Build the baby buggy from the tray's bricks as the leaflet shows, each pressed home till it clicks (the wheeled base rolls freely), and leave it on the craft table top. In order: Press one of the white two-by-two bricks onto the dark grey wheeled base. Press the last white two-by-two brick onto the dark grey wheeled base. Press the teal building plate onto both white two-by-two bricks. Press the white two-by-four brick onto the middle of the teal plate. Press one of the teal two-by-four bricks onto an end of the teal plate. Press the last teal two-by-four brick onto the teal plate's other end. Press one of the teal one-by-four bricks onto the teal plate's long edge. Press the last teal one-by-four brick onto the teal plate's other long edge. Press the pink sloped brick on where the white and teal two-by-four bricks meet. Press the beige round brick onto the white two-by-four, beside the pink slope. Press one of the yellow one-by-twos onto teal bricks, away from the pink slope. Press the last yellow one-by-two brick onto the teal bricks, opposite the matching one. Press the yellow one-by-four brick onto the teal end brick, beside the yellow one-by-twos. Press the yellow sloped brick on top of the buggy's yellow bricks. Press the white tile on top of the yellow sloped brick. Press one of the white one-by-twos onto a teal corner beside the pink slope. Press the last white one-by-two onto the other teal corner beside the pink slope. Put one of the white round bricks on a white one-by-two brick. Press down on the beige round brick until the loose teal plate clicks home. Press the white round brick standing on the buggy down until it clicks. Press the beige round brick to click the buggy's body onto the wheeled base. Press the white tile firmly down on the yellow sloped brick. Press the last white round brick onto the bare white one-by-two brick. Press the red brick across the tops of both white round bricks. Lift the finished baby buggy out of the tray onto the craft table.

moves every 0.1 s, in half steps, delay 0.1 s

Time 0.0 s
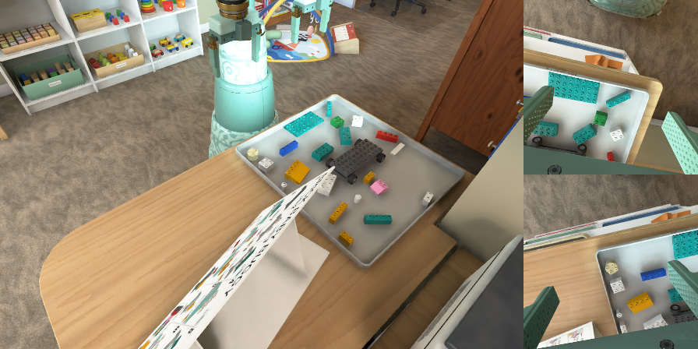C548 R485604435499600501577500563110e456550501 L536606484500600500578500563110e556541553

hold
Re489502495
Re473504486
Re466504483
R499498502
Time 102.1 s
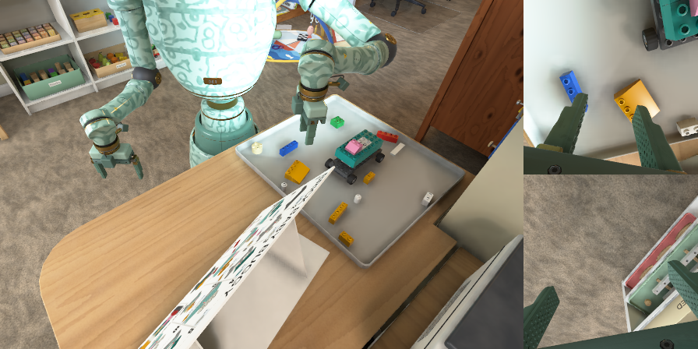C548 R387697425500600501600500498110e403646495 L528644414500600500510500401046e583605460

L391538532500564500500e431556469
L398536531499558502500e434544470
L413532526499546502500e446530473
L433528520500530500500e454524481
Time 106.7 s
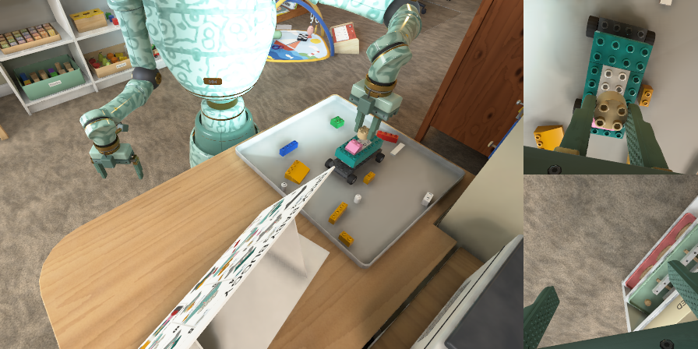C548 R387697425500600501600500498110e403646495 L568637409500600499565499424030e597586476

hold
hold
L501510503502500501500
L503522503504500500500
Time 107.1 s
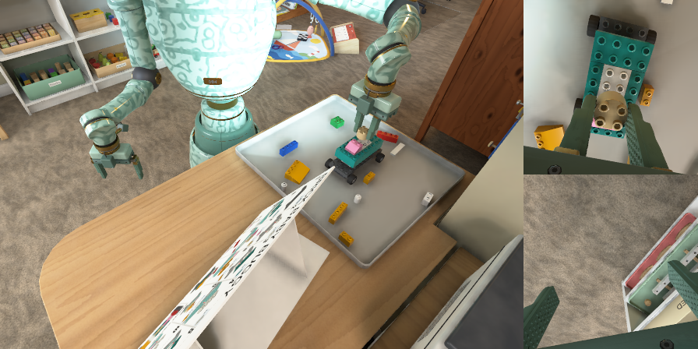C548 R387697425500600501600500498110e403646495 L568637409500600499565499424030e597586476

L501528503
L498526499
L496518498
L500508500
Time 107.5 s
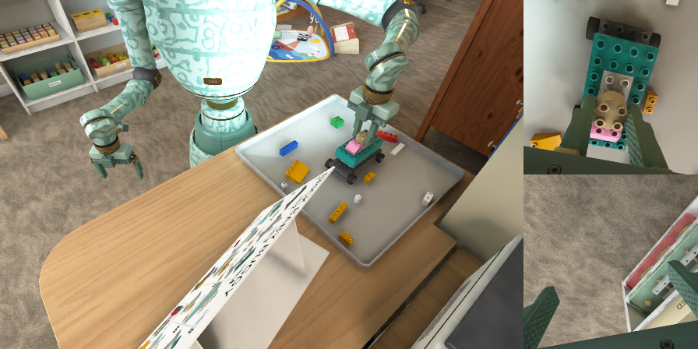C548 R387697425500600501600500498110e403646495 L568643409500600501565501424030e596589476

L503502499
L503502497
L501506498
L500508500
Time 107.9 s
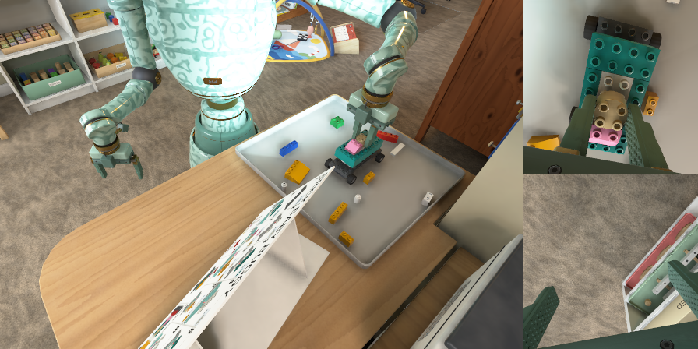C548 R387697425500600501600500498110e403646495 L568644409500600501565501424030e596589476

L500512500
L500516500
L499520502
L501518503
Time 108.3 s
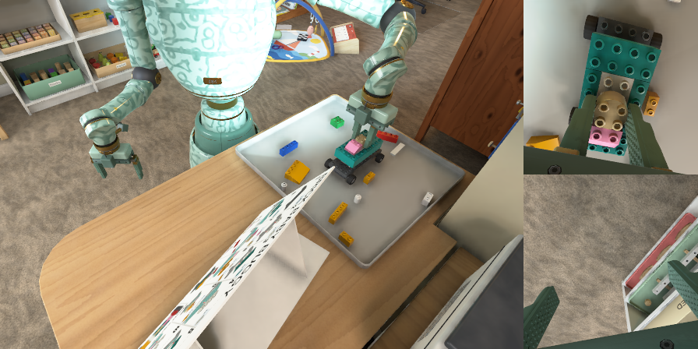C548 R387697425500600501600500498110e403646495 L568644409500600500565500424030e596590476

hold
hold
hold
hold
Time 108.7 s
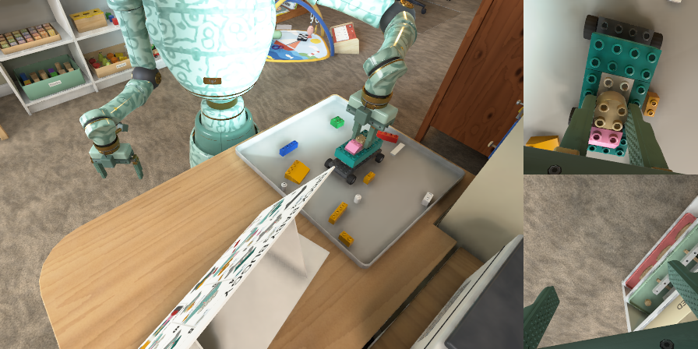C548 R387697425500600501600500498110e403646495 L568644409500600500565500424030e596590476

L500510500
L499500502502500501510
L499498502502500501507
hold
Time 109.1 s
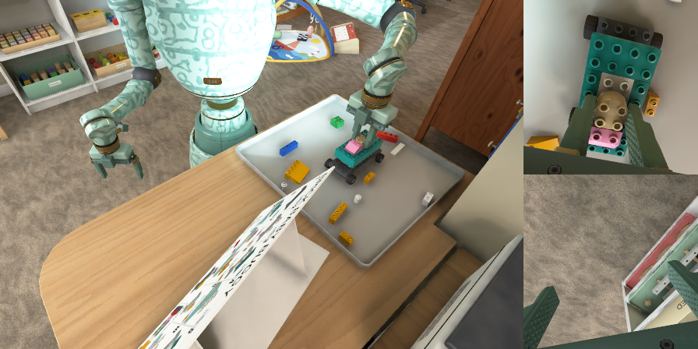C548 R387697425500600501600500498110e403646495 L568644409499600501565501424039e596590476

hold
L500496500
L500486500
L500472500
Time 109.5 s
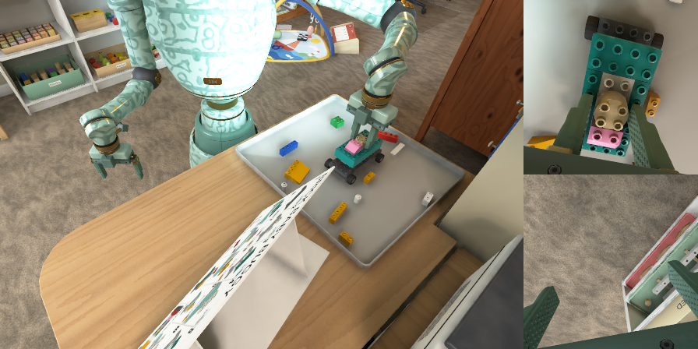C548 R387697425500600501600500498110e403646495 L568644409500600501565501424037e596590475

L499462502
L502464501
L502478501
L500492500
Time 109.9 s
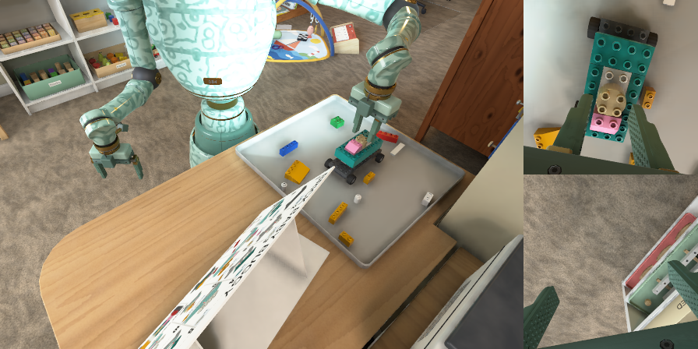C548 R387697425500600501600500498110e403646495 L568637409500600501565501424037e597586475

hold
hold
L499498502
R500506500e500506500 L499496502e500508500
R499516502e500516500 Le503512499
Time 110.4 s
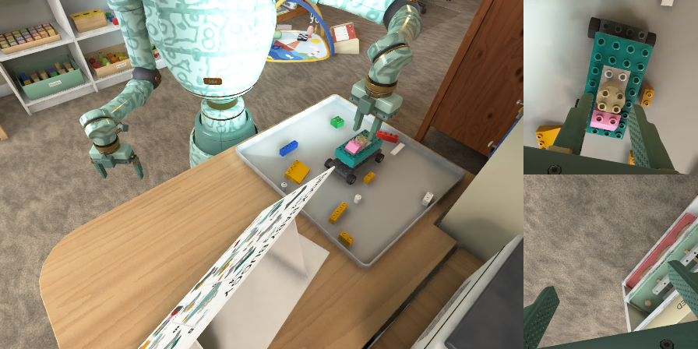C548 R387697425500600501600500498110e403646495 L568637409499600501565501424037e597586475

R499526502e500526500 L500500500e503512497
R500528500e500530500 Le506510496
R500526500e500530500 L500500500e506510496
R502520501e500524500 Le503510497
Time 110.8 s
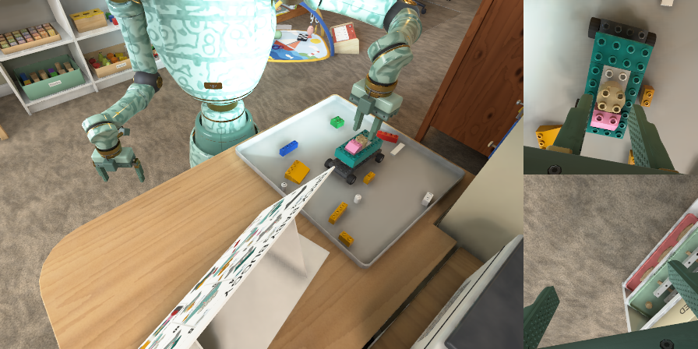C548 R387703425500600501600500498110e403652495 L568636409500600501565501424037e598589474

R500510500
hold
hold
hold
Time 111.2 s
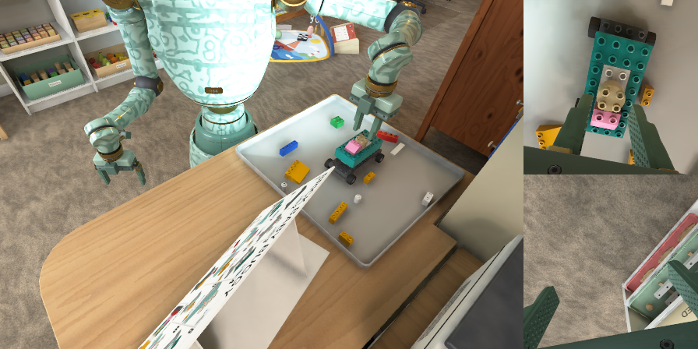C548 R387705424500600501600500498110e403654495 L568636409500600501565501424037e598590474

hold
hold
R500502500
R501508503e500510500 Le502502501
R501518503e500520500 L500498500e504506500
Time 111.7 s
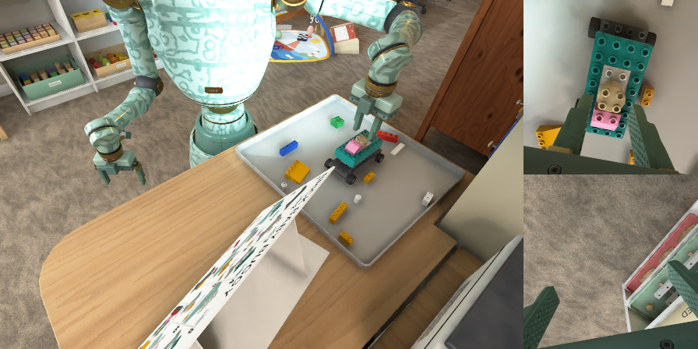C548 R387705425500600501600500498110e403654495 L568636409499600501565501424037e598590474

R499526502e498528499 Le505510498
R500532500e499532497 L499496502e505512498
R500536500e499538497 Le505514498
R500538500e501540498 Le504516495
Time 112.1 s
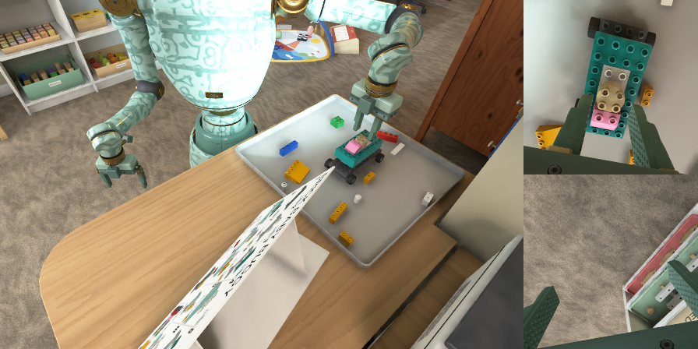C548 R387711425500600501600500498110e403661495 L568636409500600501565501424037e599592473

R500538500e500542500 Le504518495
R499538502e500540500 L502498501e504520495
R499536502e501538498 L502500501e502520494
R500532500e501532498 Le502518494
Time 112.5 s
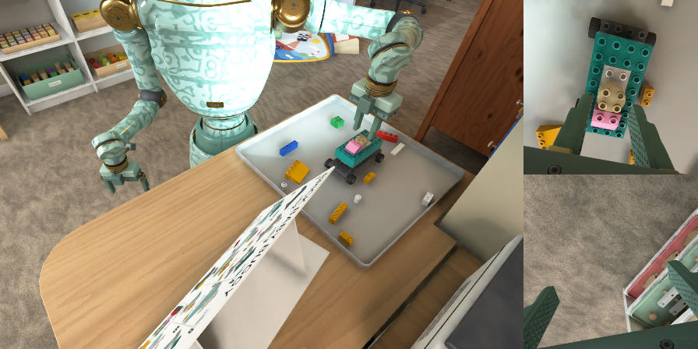C548 R387719425500600501600500498110e403668495 L568636409500600501565501424037e600595472

R500526500e501526498 L499500502e502516494
R500518500e501520498 L499502502e502512496
R500510500e501512498
hold
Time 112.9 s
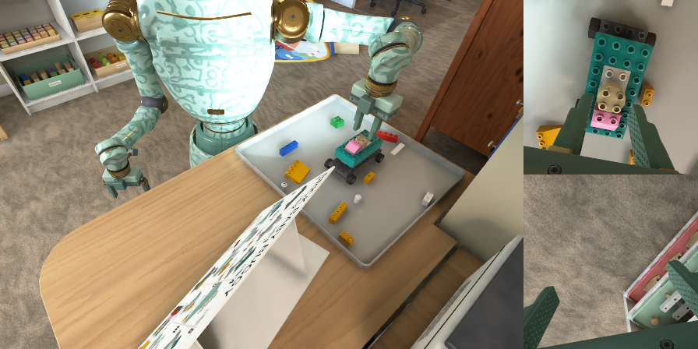C548 R387724425500600501600500498110e403674495 L568636409499600501565501424037e600598472

R500500500
hold
hold
L493502480500498500509
L488502456
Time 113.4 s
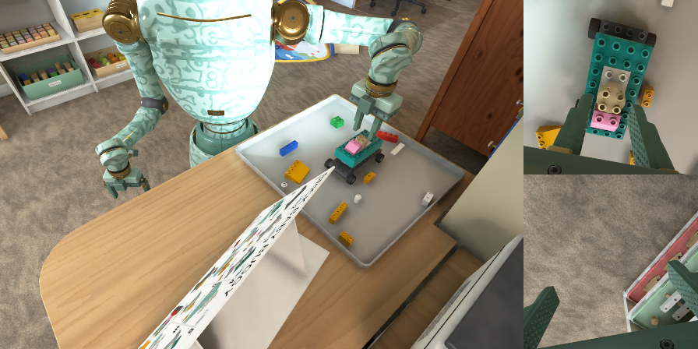C548 R387725425500600501600500498110e403674495 L568637409499600501565501424037e600599472

L479508426e473550415
L471512403e462534399
L467522388498502499500e455518396
L467534382e447518399
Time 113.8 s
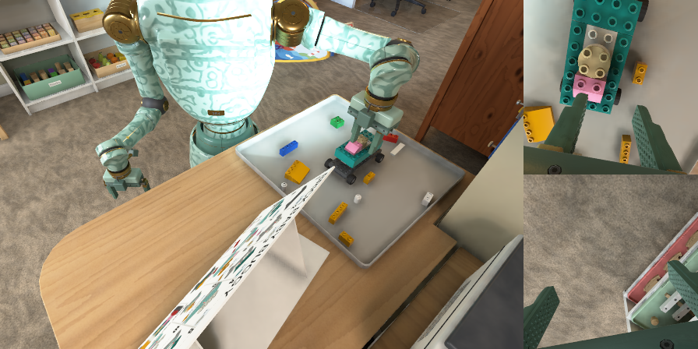C548 R387725425500600501600500498110e403674495 L564639392499600502565502424046e592609450

L468542380
L467546382496500498500
L468546385
L470544392
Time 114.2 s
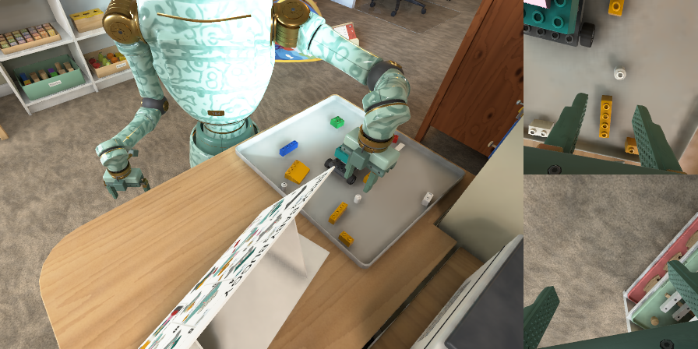C548 R387725425500600501600500498110e403674495 L558646370499600502565502424046e581613434

L475540409
L479534426
L485524448
L491518466
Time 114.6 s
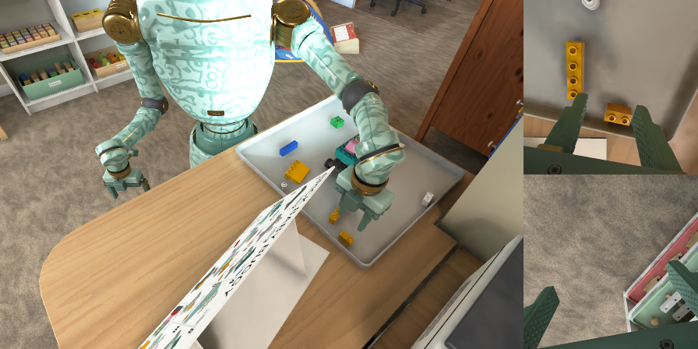C548 R387725425500600501600500498110e403674495 L552655351499600502565502424046e562617419

hold
L500504496
hold
hold
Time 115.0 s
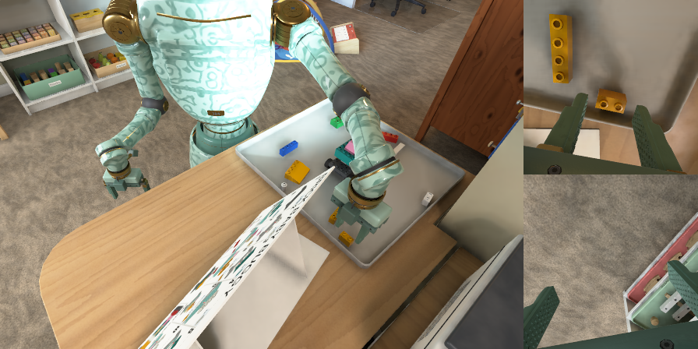C548 R387725425500600501600500498110e403674495 L551657346500600501565501424046e557616417

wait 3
L502498501
hold
L502498501
hold
hold
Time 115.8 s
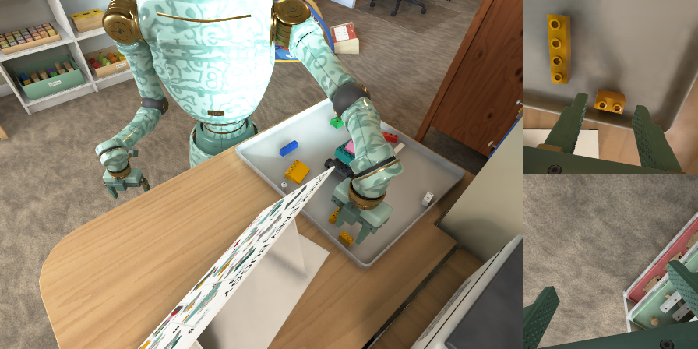C548 R387725425500600501600500498110e403674495 L551657346500600500565500424046e558616417

L499514502498502499500
L500528500
L500532500
L499524502
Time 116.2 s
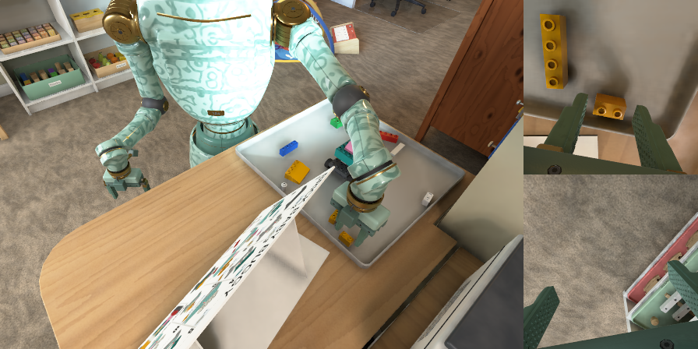C548 R387725425500600501600500498110e403674495 L551662346500600500564500423046e557619417

L499514502
L500504500500500500473
L500500500
hold
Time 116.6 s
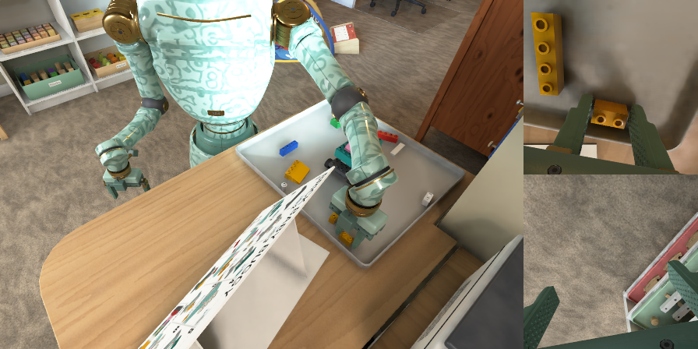C548 R387725425500600501600500498110e403674495 L551664346500600500564500423030e557620417

hold
L499496502
L500478504
L503460512500498500500
L510446539500486500500
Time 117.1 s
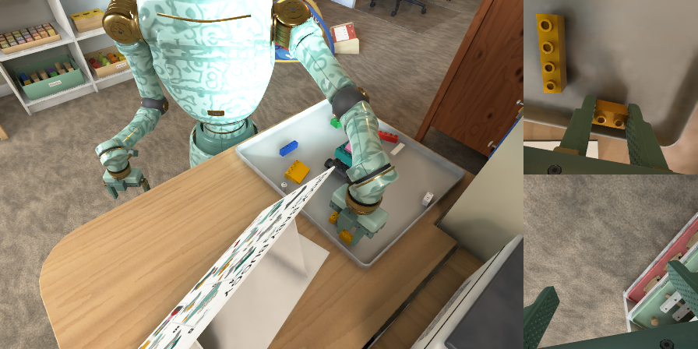C548 R387725425500600501600500498110e403674495 L551661346500600499564499424030e558619418

L518440566500470500500
L524444588502450501500
L525452600504436502500
L525456604503428503500
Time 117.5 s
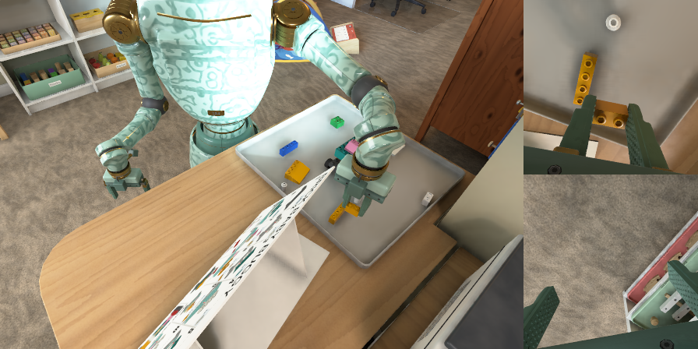C548 R387725425500600501600500498110e403674495 L555650360501600498582498443030e571617426

L525456606503426503500
L525456606503426503500
L525458606504426502500
L527464607503424503500
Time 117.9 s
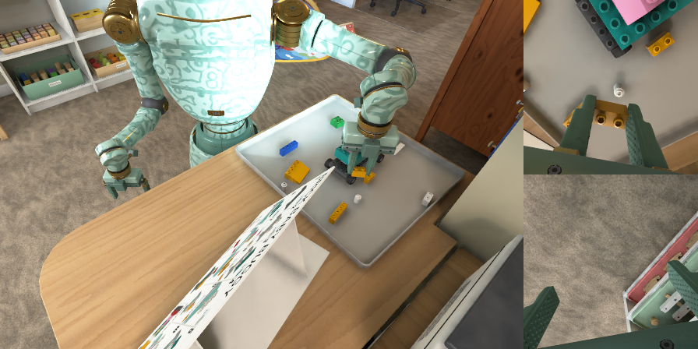C548 R387725425500600501600500498110e403674495 L561639385501600499600499499030e592604448

L527474607501426503500
L528484609501426503500
L527494607502430501500
L523498594502444501500
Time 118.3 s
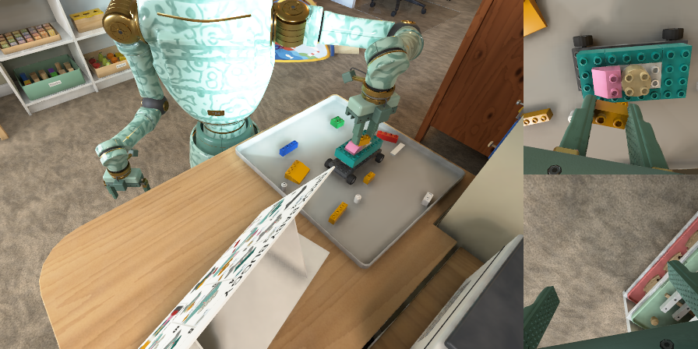C548 R387725425500600501600500498110e403674495 L567636407501600499587500550030e600596470

L519502578502462501500
L512506555502480501500
L508508534502492501500
L504506517
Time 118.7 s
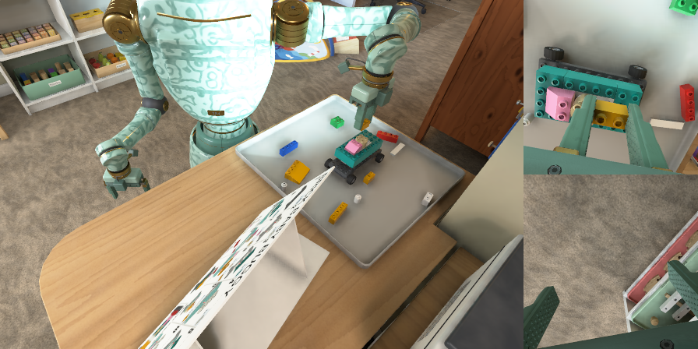C548 R387725425500600501600500498110e403674495 L569637418501600500577499564030e601593482

hold
hold
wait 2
L500512500499500502500
L500526500
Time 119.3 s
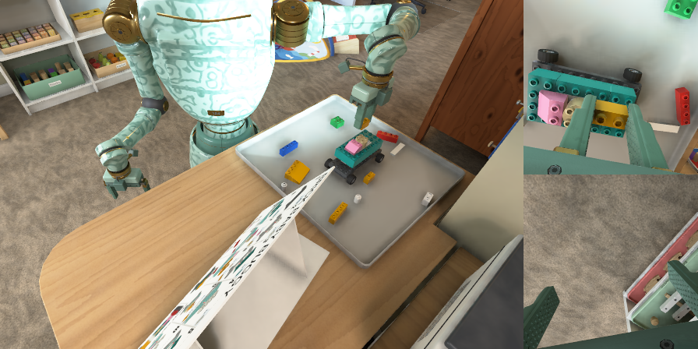C548 R387725425500600501600500498110e403674495 L570637420501600500576499564030e601592484

L500530500
L500526500
L500516500
L500508500
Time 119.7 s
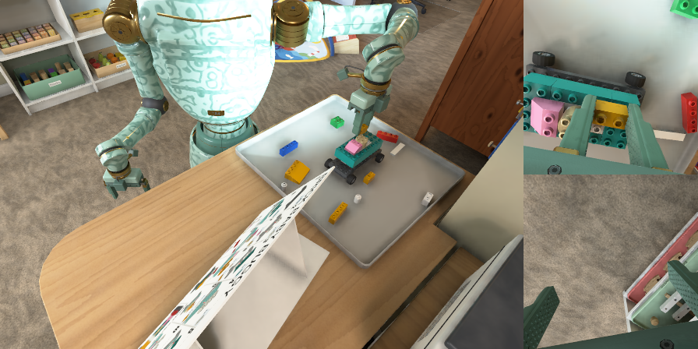C548 R387725425500600501600500498110e403674495 L570643419500600500576500564030e601592485

L503502499
L503502497
L503506497
L503508499
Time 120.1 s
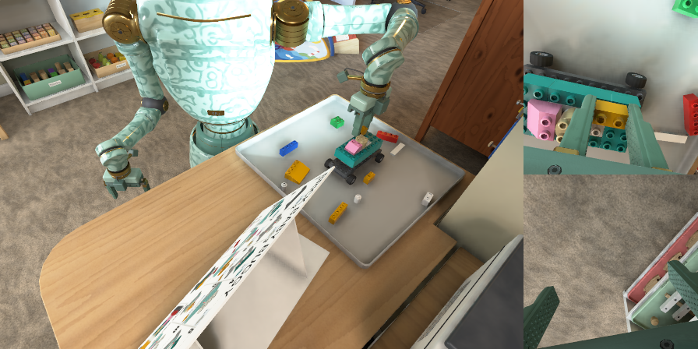C548 R387725425500600501600500498110e403674495 L570644419500600500576500564030e601592485

L503512499
L500510500
L501510498
hold
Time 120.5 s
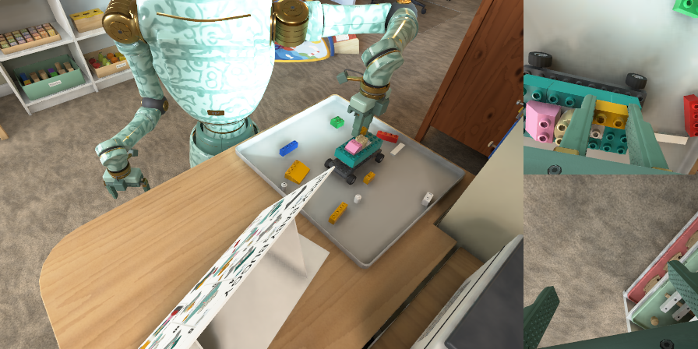C548 R387725425500600501600500498110e403674495 L570645419500600500576500564030e601592485

hold
hold
L503504499
L502498501499500502510
L500498500499500502507
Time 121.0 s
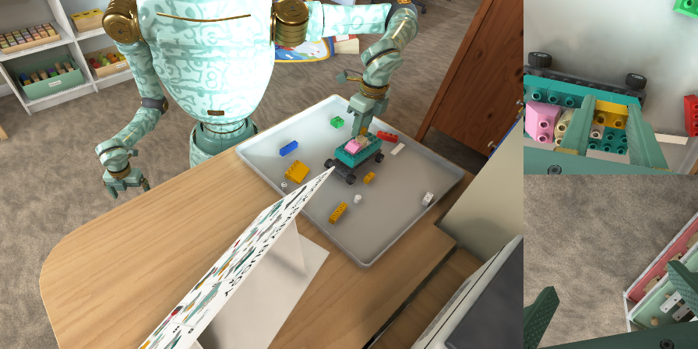C548 R387725425500600501600500498110e403674495 L570645419500600500577500564030e601592485

hold
L500496500
L500494500
L501480498
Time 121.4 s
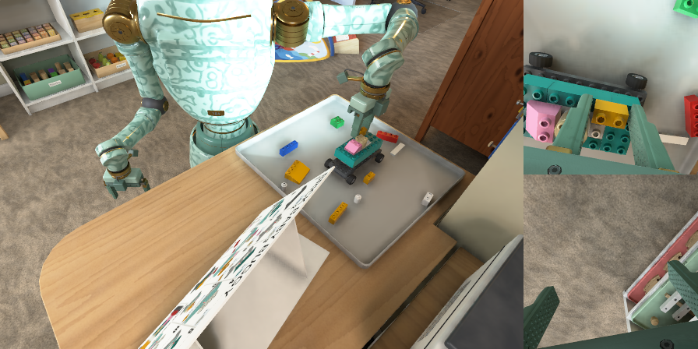C548 R387725425500600501600500498110e403674495 L570644419499600500577500564037e601592485

L501464492
L509458463501498498500
L515464428501496498509
L521482398500494500500
